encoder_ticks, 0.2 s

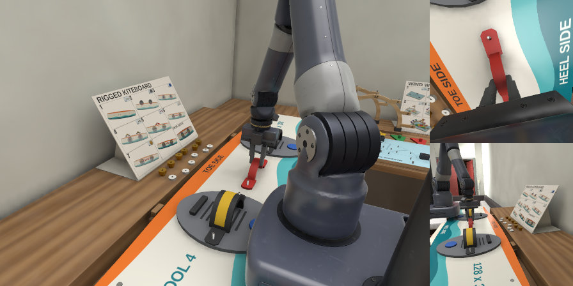R joints 54 39 110 1 31 34, 268 -285 62, 0 1 -100, -100 -2 0, 23. Torso joints 594. Base. Camera 83 482 477, 37 -83 -42, -91 -42 3
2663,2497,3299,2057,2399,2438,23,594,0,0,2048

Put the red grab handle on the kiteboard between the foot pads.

2661,2496,3304,2061,2393,2436,0,594,0,0,2048
